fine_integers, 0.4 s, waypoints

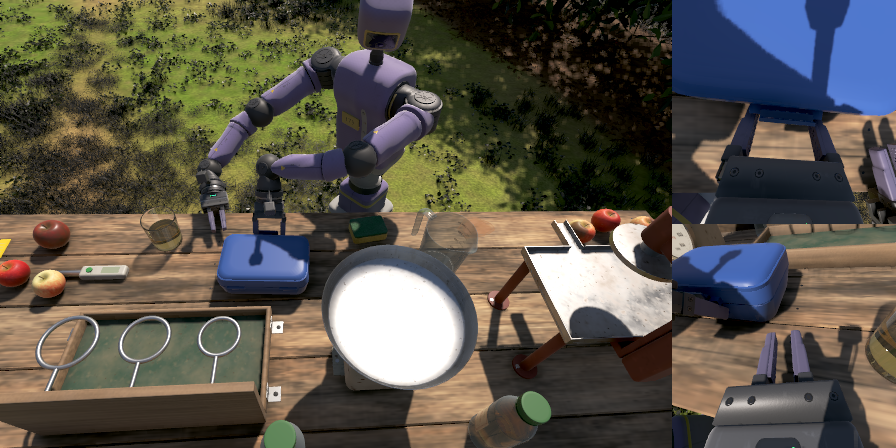R 551 -83 36, 51 82 -27, 85 -53 1, 16. L 484 40 39, 43 38 -82, 68 -74 1, 56. Camera 827 511 765, -52 -39 -76, -66 75 6
55116,-8285,3628,-18546,-10413,-14079,1584,48391,3955,3878,-26165,-10202,-8297,5601

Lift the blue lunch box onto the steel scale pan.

55104,-8276,3623,-18538,-10411,-14072,1584,48538,4001,3893,-26165,-10200,-8303,1601
